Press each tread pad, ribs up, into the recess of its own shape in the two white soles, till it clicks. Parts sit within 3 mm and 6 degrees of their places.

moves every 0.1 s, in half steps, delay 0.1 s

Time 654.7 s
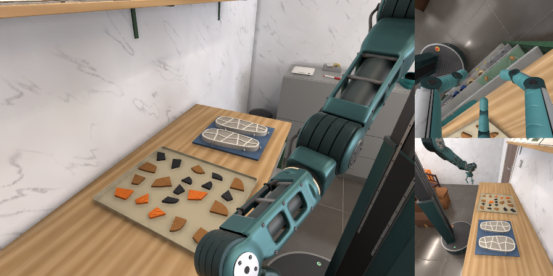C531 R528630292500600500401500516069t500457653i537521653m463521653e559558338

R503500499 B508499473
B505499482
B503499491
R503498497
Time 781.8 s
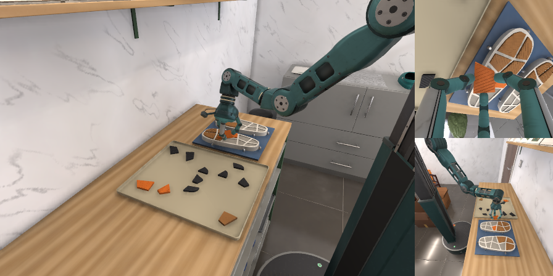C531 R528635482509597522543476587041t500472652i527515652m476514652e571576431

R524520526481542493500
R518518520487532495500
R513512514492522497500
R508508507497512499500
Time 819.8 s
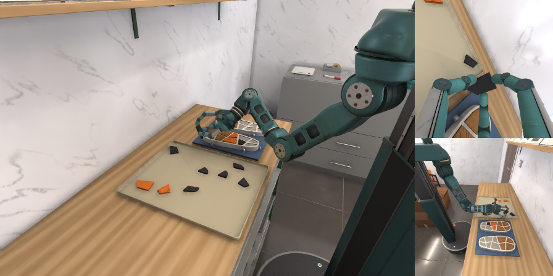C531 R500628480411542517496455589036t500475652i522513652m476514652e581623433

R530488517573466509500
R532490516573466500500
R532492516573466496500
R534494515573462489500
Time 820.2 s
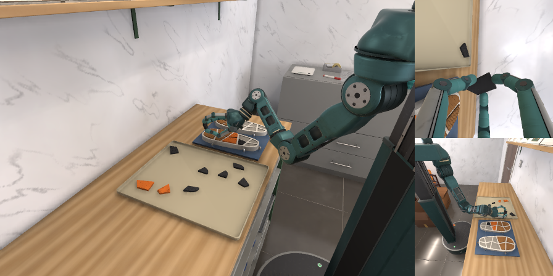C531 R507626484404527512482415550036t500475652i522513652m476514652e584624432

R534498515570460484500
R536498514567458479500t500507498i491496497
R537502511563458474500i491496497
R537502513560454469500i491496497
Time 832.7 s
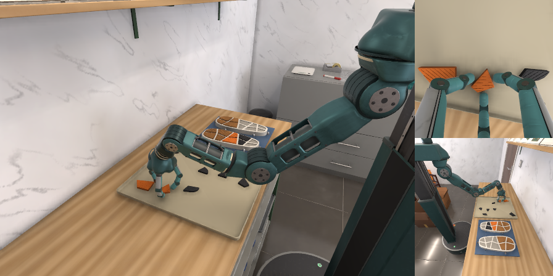C531 R468652413499600499579500439041t500472652i525514652m475515652e545614395

Rt500505500i496498500m504497500
Rt500505500i496498500m504498500
Rt500505500m504498500
Rt500501500i501500500m501500500
Rt500503498i496498498m505497498
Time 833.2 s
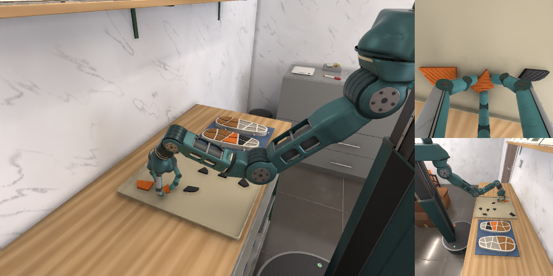C531 R468652413499600499579500439030t500477652i521512652m480512652e545614395

Rt500507497i492495496m509495496
Rt500508497i490494496m510494496
R502506499m509495496
Ri492495497
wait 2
R500486500
R501470502497502499500
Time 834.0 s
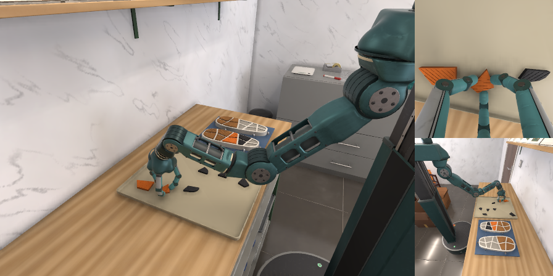C531 R468652413499600499579500439029t500478652i520511652m480511652e545615395

R501466511490512503500
R506474522478524506500
R512472534463538511500
R516464543453550514500
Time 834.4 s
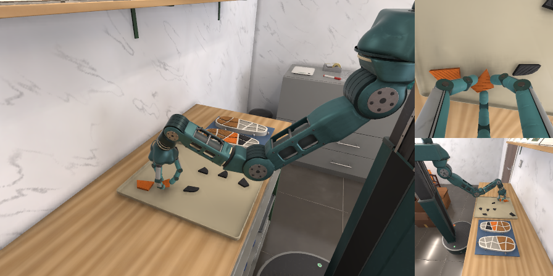C531 R469646415495599488571495429029t500478652i520511652m480511652e544613398

R522462550447556514500
R522462551444560513500
R525462552442562513500
R526464554443562512500
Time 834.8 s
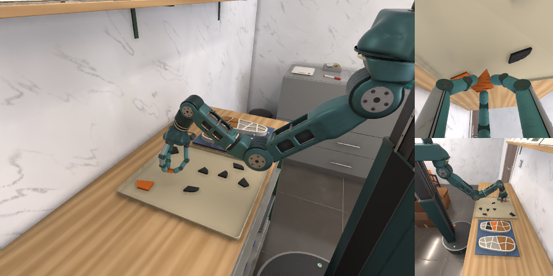C531 R473637425472586457537468413029t500478652i520511652m480511652e548614411

R527468556443562510500
R529472555442560508500
R531478556440560504500t500506497i494496497m507496497
R531480556441560502500t500505498i495497498m505497498
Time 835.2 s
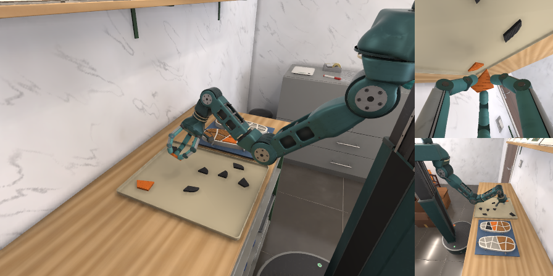C531 R478630437443561445502433425029t500478652i520511652m480511652e557616421

R534484557443560501500
R536486556441558502500
R536488556438558501500m506496498
R536492556437556499500
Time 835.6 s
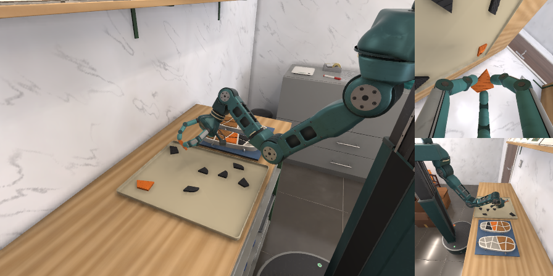C531 R485626449419536454478408467029t500478652i520511652m480512652e567620427

R537494558437554497500
R537496558437552497500
R538498557435550498500
R539500554435550498500
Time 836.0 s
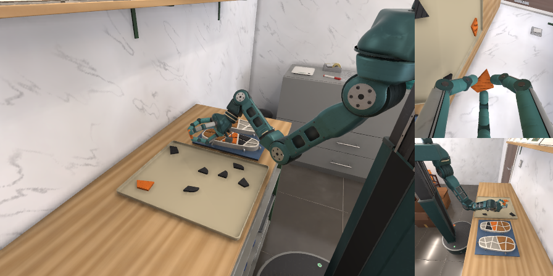C531 R493624462405521477474406523029t500478652i520511652m480512652e576623430

R540502556434548496500
R543504557432546493500m506496497
R543504557433544490500i495496498m506496497
R545504556434544487500t500506497i494496497m507495496
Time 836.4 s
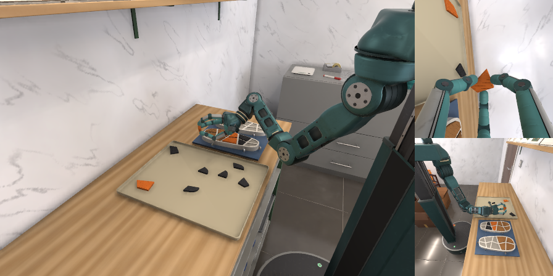C531 R502624475402520503488432572029t500478652i520511652m480511652e583625431

R547504557435542485500t500507497i493495497m508495496
R549504556437542484500i492495496m508494496
R550506558438542481500
R552508557438542477500i493495497
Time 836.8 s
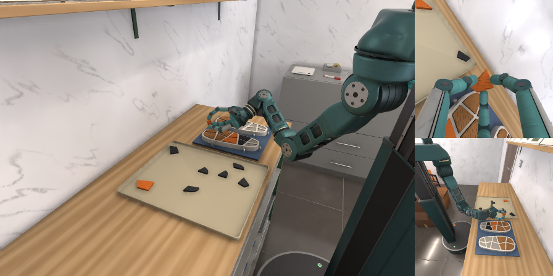C531 R512626488409537520510474596029t500478652i520511652m480511652e587623435

R555510558440542471500i493495497m508494496
R555512555443544470500t500505498i496497498m505496498
R555512554445548469500i496496498m505496498
R556514551444550467500i496496498m505496498
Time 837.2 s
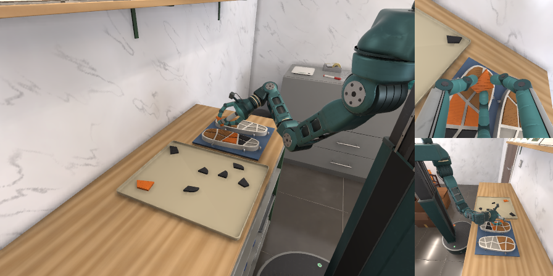C531 R525629501428565524540512591029t500478652i520511652m480511652e590618443

R553516550447554468500i495496498
R553518550449558469500
R552520548451560472500
R553524546455564475500t500506498i494495497m507495497
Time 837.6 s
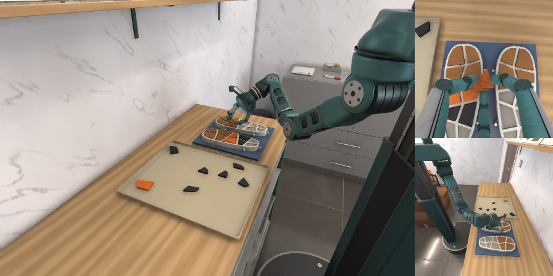C531 R537633512454587517577529558029t500478652i520512652m480511652e591611450

R549526541458564478500t500507498i493495497m508494497
R541526536465560482500i492494496m508494496
R532524529474548488500t500507497i493494497m508494496
R523518520483534493500i493494497m508494496
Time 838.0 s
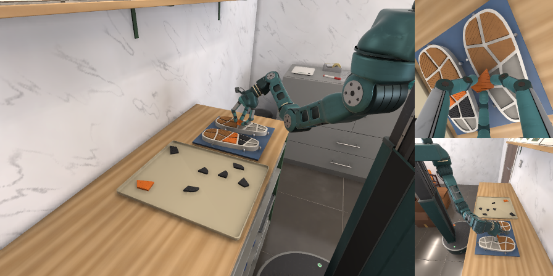C531 R548639520474596505596526508029t500478652i520511651m480511652e592606456

R513510509491520495500i493494497m508494496
R506504504496510497500i493494497m508494496
Ri493494496m508494496
Ri493494496m508494496
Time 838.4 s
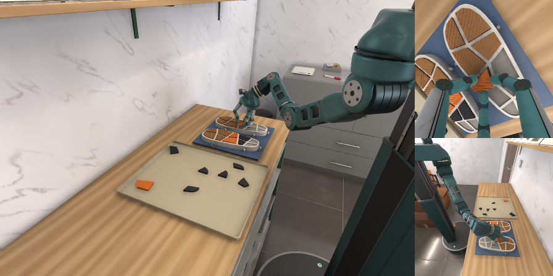C531 R550641522477597502597523494029t500478652i520511652m480511652e593604457

R500500500502500499500i493494496m508494496
Ri493494497m508494496
Rt500505498i496496498m505496497
R497506499t500503499i499498500m502497499
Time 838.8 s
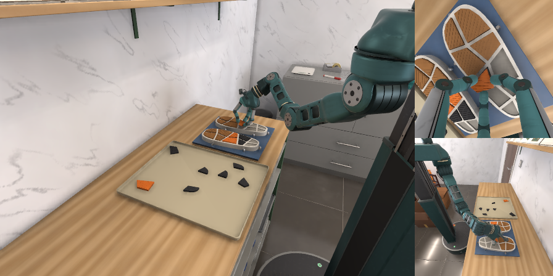C531 R551641522477597503597523494028t500478652i520511651m480511652e592605456

R497510499499500498500i499498500m502498499
R499512498i499498499m502497499
R500510500t500502499i499498499m502498499
R502506499i499498499m501498499
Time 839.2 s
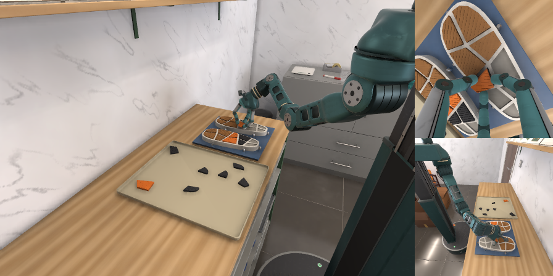C531 R550643522478598502597522494030t500477652i521512652m480512652e592605456

R504502500i500499500m501498500
Rt500501500i500499500m501499500
Ri500499500m501499500
Rm500499500
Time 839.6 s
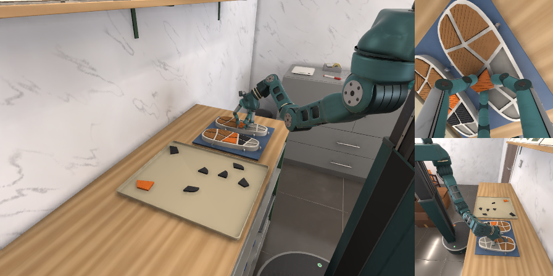C531 R551644522478598502597522494031t500477652i521512652m479512653e592605456

Rt500500499i500500499
Rt500499500i501501500m499501500
Rt500498500i502501500m498501500
Rt500497500i502501500m498501499
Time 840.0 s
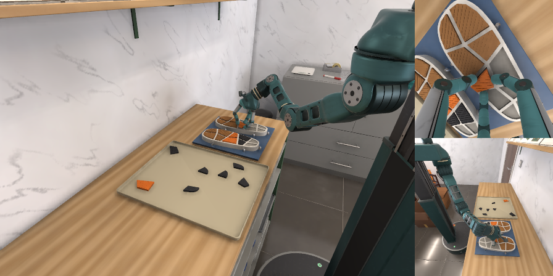C531 R551644522478598502597522494033t500476652i521512652m479512653e592605456

hold
Rt500498500i501501500m498501500
hold
Rt500499500
Ri501501501
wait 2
R500490500
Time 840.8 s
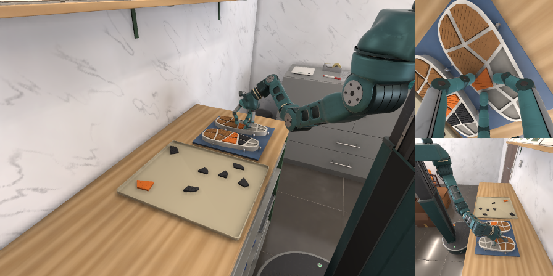C531 R551644522478598502597522494039t500472652i524514653m476514652e592605456

R498480501502500499500
R491482509510500493500
R483492515517502485500
R476498520522504481500
